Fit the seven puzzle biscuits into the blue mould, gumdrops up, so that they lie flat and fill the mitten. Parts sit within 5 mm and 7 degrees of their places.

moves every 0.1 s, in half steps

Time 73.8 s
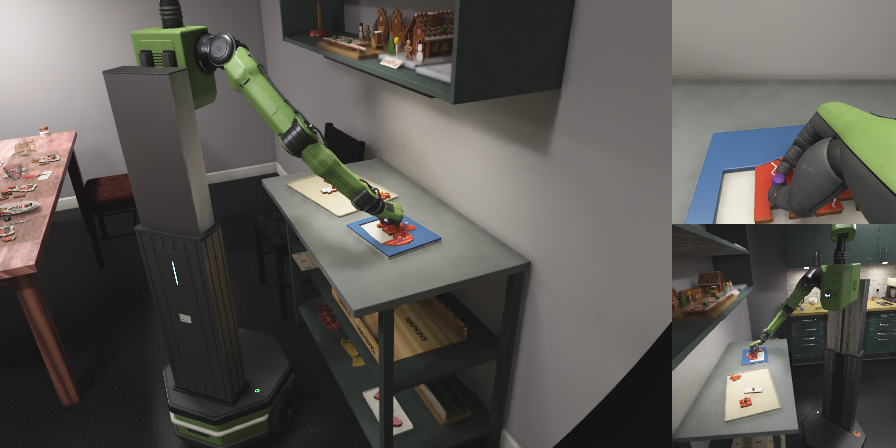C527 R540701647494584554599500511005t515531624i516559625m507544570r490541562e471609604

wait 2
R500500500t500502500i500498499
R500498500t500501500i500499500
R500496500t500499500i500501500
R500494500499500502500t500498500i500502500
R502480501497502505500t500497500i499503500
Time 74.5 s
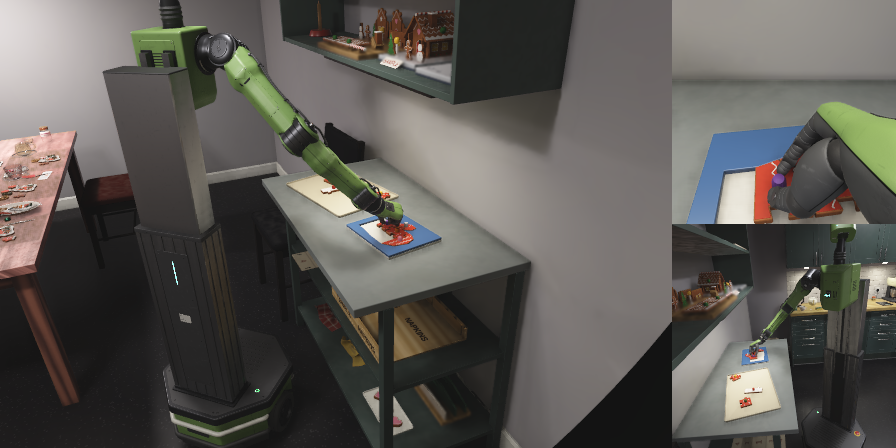C527 R540700647493584554599501511007t515530624i516560625m507544570r490541562e472608603

R505468503494506508500t500496500i499505500
R508468513490516508500i499507500m500500502r500499502
R506476519487526505500r500499503
R502480521486532503500m500500502r500499503
R498482520486534500500m500500502
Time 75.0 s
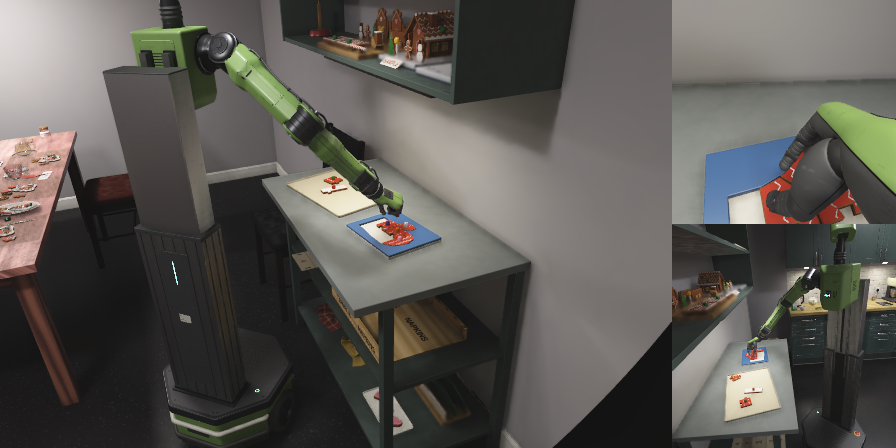C527 R542693650500589546599506489014t515526624i515567625m507544572r490540565e476598598

R494486520488536496500r500500501
R489490519489536495500
R488492521491536496500m500500501
R489494524491536496500
R490496525492536497500
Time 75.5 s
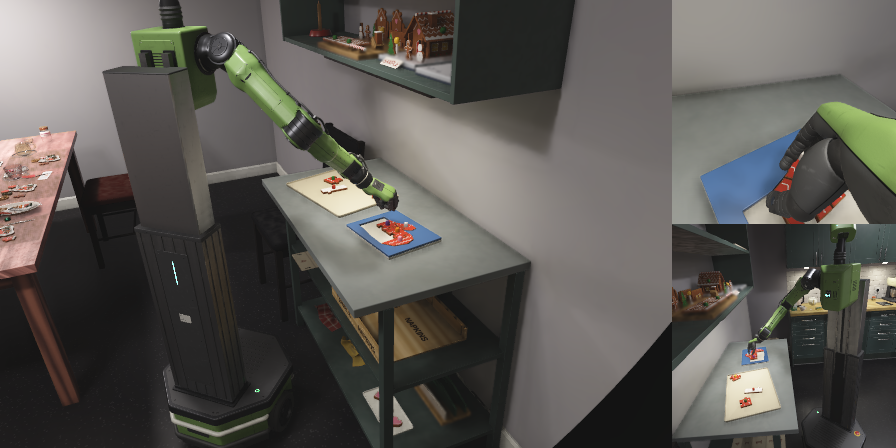C527 R540691656517592534590500457015t515526624i515568626m507544574r490540566e475602600

R491498528491536499500
R492498529492536502500
R493498532493536503500
R496498531492536504500
R497500532493534507500
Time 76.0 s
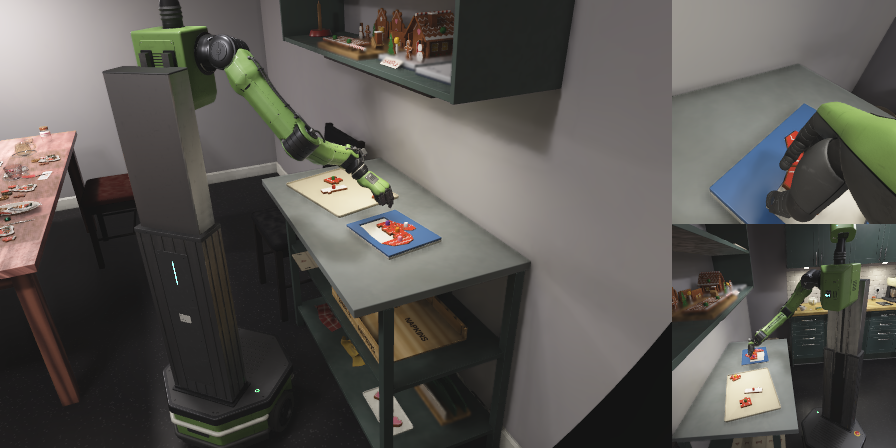C527 R538690663524595521570497429015t515526624i515568626m507544574r490540566e471614613

R497500532494534508500
R498500530493534510500
R498502530495534511500
R498502530495536511500
R500500529496536512500
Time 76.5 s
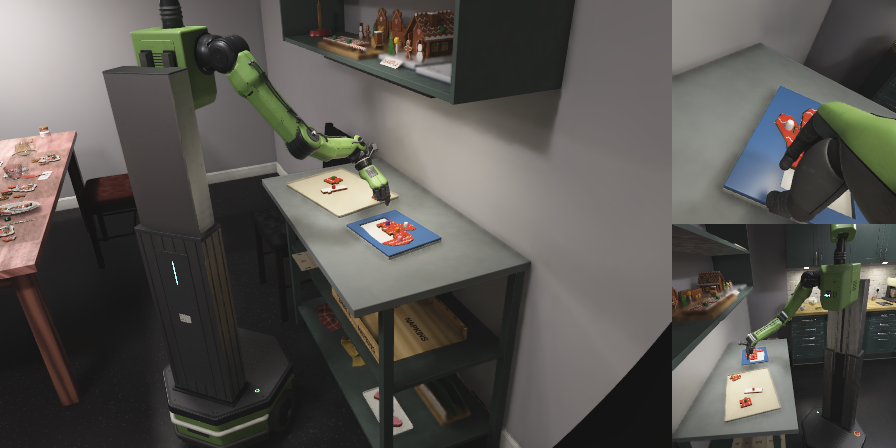C527 R538691671520598509544499410015t515526624i515568626m507544574r490540566e471621634

R497500529496534512500
R495500528495532514500
R493500524496530512500
R494498515497520508500
hold
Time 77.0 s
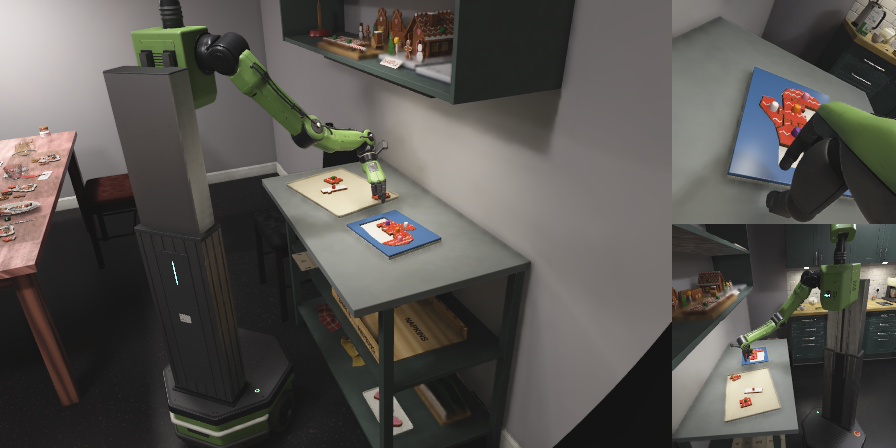C527 R536691677511599502520500402015t515526624i515568626m507544574r490540566e474619654

hold
hold
hold
hold
R501500503500500500500
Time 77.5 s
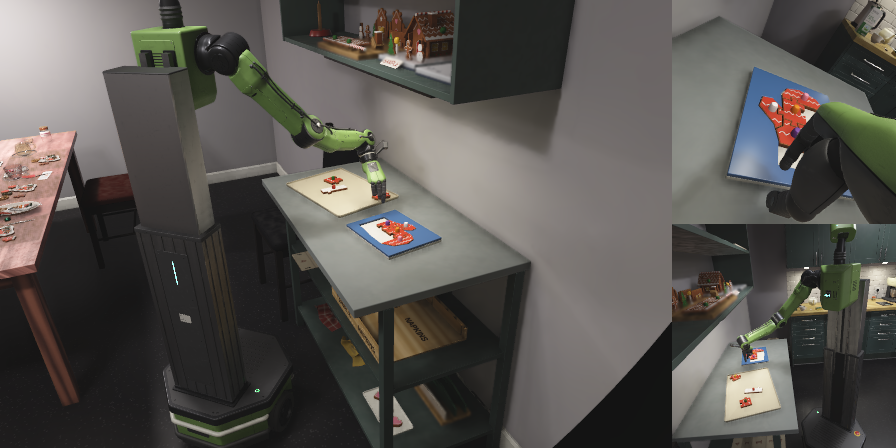C527 R536691677511599502521500402015t515526624i515568626m507544574r490540566e474619654

R502500501
hold
hold
hold
B500500503
B500500513
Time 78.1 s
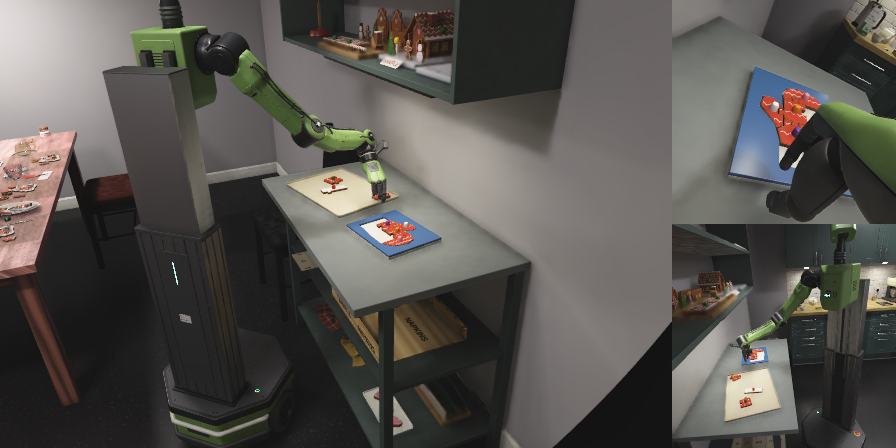C527 R536691678511599502521500402015t515526624i515568626m507544574r490540566e474618655

B500500527
R498500503 B500500540
B500500552
R498500503500500500500 B500500561
B500500568
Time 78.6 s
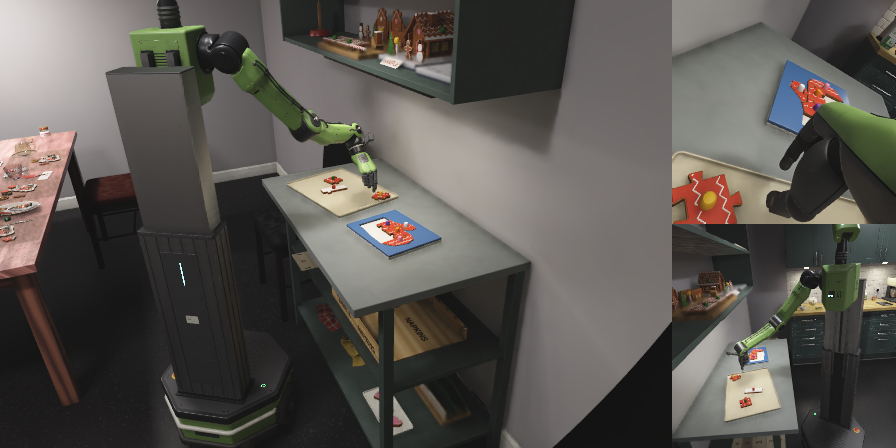C527 R527691707510599504539500408015t515526624i515568626m507544574r490540566e471618671

R497498501 B500500572
B500500574
B500500573
B500500569
B500500563
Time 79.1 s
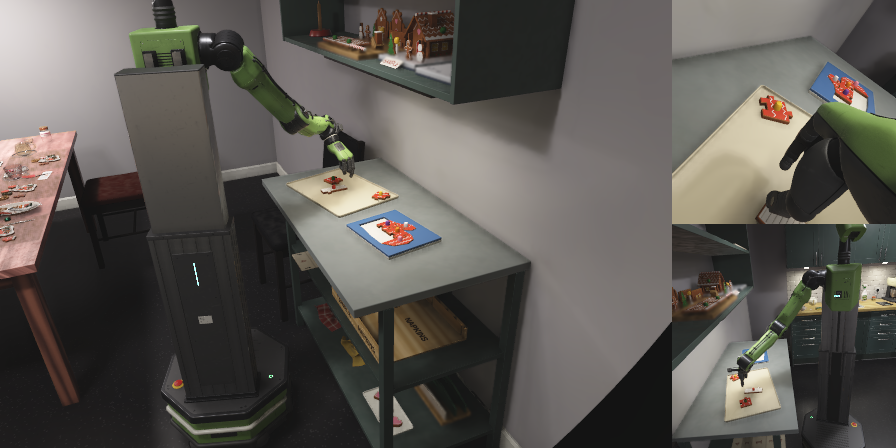C527 R503691746509599507562500421015t515526624i515568626m507544574r490540566e460619696

B500500554
R501500498 B500500544
B500500530
R503500499 B500500516
R504500498
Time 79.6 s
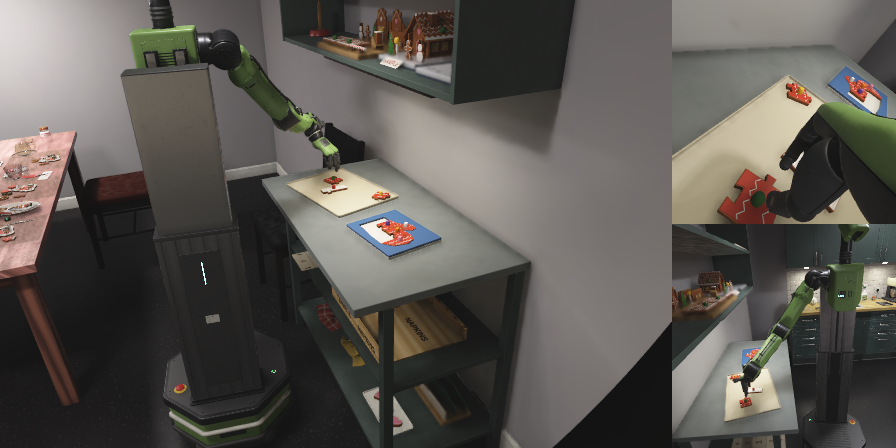C527 R490691761508599508571500430015t515526624i515568626m507544574r490540566e451619707

hold
R500500500
hold
hold
hold
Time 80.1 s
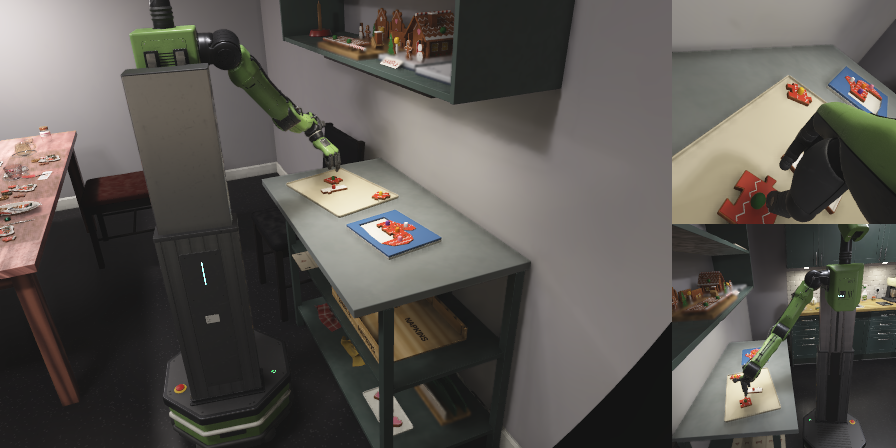C527 R490691761508599508571500430015t515526624i515568626m507544574r490540566e451619707

hold
R498518506501492506500
R495534514500484510500
R496538512500486510500
R497534508503492507500
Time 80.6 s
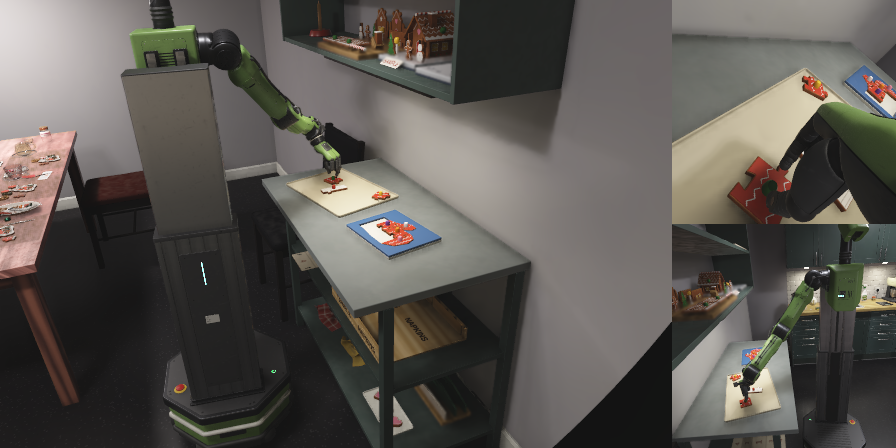C527 R490698763501600509577505436015t515526624i515568626m507544574r490540566e449618710

R499528502502496504500
R500518500502498504500t500503500i500495500
R500510500t500504500
R500506500t500504500i501494500
Rt500504500i500496500
